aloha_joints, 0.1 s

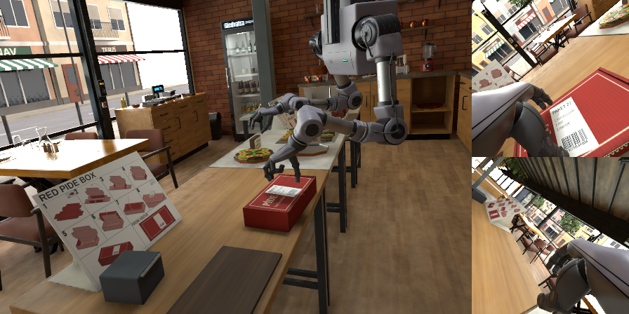R joints -35 9 134 0 -31 1, 376 -291 1002, 53 -6 -84, 84 14 52, 45, tips 15 17 124, 23 76 125, 5 77 125, -11 40 66, -27 37 59. L joints -4 11 117 32 -80 -31, 433 244 924, 2 -1 -100, -78 63 -2, 83, tips 15 2 124, 25 -95 125, 5 -97 125, -11 -40 66, -27 -38 59. Torso joints 560. Base. Camera 786 1331 1339, -17 -95 -27, -97 20 -11
[-0.062, 0.189, 2.046, 0.558, -1.405, -0.540, 0.87, 0.015, 0.002, 0.124, 0.025, -0.095, 0.125, 0.005, -0.097, 0.125, -0.011, -0.040, 0.066, -0.027, -0.038, 0.059, -0.603, 0.158, 2.347, -0.003, -0.540, 0.010, 0.47, 0.015, 0.017, 0.124, 0.023, 0.076, 0.125, 0.005, 0.077, 0.125, -0.011, 0.040, 0.066, -0.027, 0.037, 0.059, 0.560, 0.000, 0.000, 0.000]

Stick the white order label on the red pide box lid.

[-0.077, 0.407, 2.117, 0.730, -1.385, -0.418, 0.87, 0.015, 0.002, 0.124, 0.025, -0.095, 0.125, 0.005, -0.096, 0.125, -0.011, -0.040, 0.066, -0.027, -0.037, 0.060, -0.602, 0.155, 2.346, -0.003, -0.540, 0.007, 0.47, 0.015, 0.017, 0.124, 0.023, 0.076, 0.125, 0.005, 0.077, 0.125, -0.011, 0.040, 0.066, -0.027, 0.037, 0.059, 0.560, 0.000, 0.000, 0.000]
